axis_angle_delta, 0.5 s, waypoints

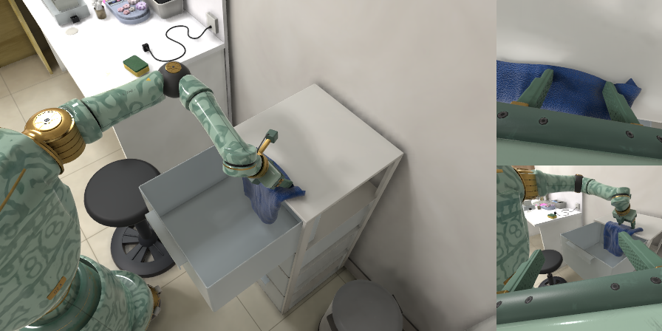R 449 -52 1057, -34 94 -8, 91 35 22, 110. L 548 496 899, 31 54 -78, 87 -50 -1, 75. Camera 716 -85 1738, -24 55 -80, 91 41 0

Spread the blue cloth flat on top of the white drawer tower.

right position: 0.0 0.0 0.0
left position: 0.0 0.1 -0.2; rotation: 0.00 0.99 0.16 0.3
